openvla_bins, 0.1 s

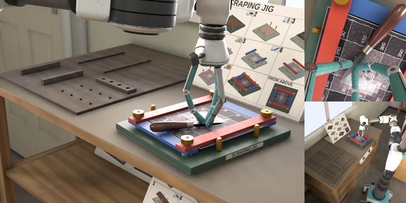R 128 46 1158, -3 94 35, -44 -33 84, 5, tips 0 -12 199, 2 5 198, -8 4 198. Base. Camera 508, 0 -93 -36

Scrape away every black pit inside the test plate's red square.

114 123 140 128 94 115 0 128 128 128 128 128 128 128 128 128 128 128 128
